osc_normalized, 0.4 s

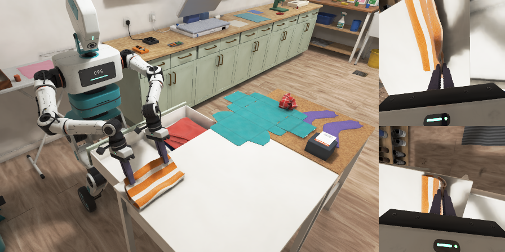R 685 -173 214, 37 1 -93, -93 -3 -37, 7. L 678 22 212, 37 1 -93, -93 -3 -37, 8. Base. Camera 1423 -549 1099, -58 56 -59, 68 73 3

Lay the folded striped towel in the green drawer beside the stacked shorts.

[-0.037, 0.009, 0.117, 0.007, -0.014, 0.001, 0.93, -0.040, 0.001, 0.119, -0.007, -0.009, 0.012, 0.93, 0.000, 0.000, 0.000]
